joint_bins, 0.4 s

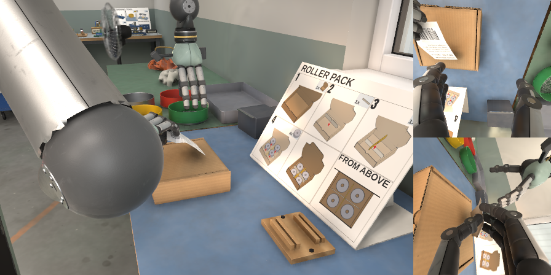R joints 38 47 -123 124 60 -9 37, 355 -4 935, 68 72 -16, 26 -4 96, 0, tips 0 -7 144, 23 4 145, 0 6 147, -23 3 147. L joints 111 31 -123 119 -60 6 84, 445 132 977, 0 -6 -100, 0 100 -6, 126, tips 0 76 145, 23 -74 146, 0 -74 146, -23 -74 147. Torso joints 803. Base. Camera 224 -747 1234, 27 88 -39, 95 -30 -1

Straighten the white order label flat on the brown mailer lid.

125 127 130 120 117 119 153 0 128 128 128 128 128 128 128 128 128 128 128 128 114 116 127 114 133 121 126 255 128 128 128 128 128 128 128 128 128 128 128 128 128 128 128 128
